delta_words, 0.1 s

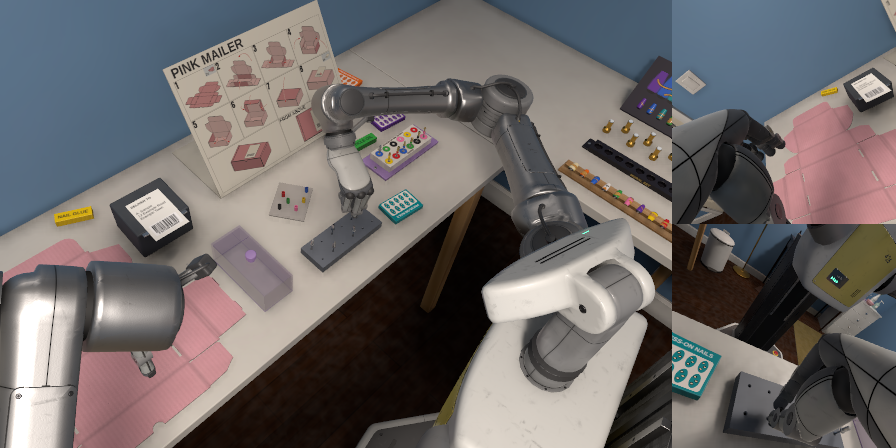R 101 928 771, -2 100 -8, 42 -6 -91, 0, tips 17 41 134, 18 58 136, 7 48 71, -11 45 63. L -227 642 318, 0 100 0, 83 0 -56, 104, tips 9 10 133, 25 -112 135, 6 -113 135, -11 -113 131. Camera 977, 5 78 62, 100 -7 0

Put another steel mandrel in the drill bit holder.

R right 1 up 18 away 2t501508497i501492497m500500497r500500498 L right 0 tipaway 0
